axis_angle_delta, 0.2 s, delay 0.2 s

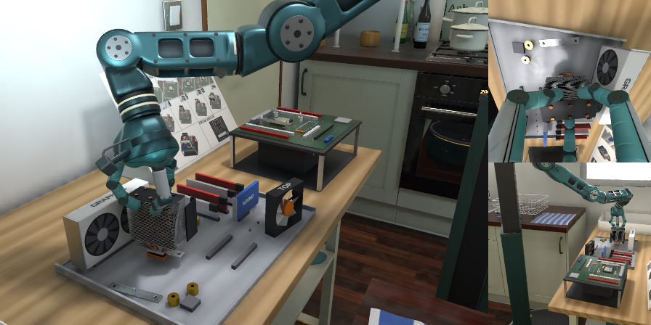R 587 131 132, 6 -10 -99, 58 -80 12, 41, tips 0 -21 147, 19 11 148, -37 22 153. Base. Camera 431 759 488, 0 -91 -41, -100 0 0

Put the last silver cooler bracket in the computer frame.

position: 0.0 0.0 -1.2; rotation: -1.00 0.04 -0.04 0.1; gripper: 2.6; thumb: 0.0 1.5 -0.8; index: -2.7 -1.6 -1.9; middle: 4.5 -2.6 -2.5
base: 0.0 0.0 0.0
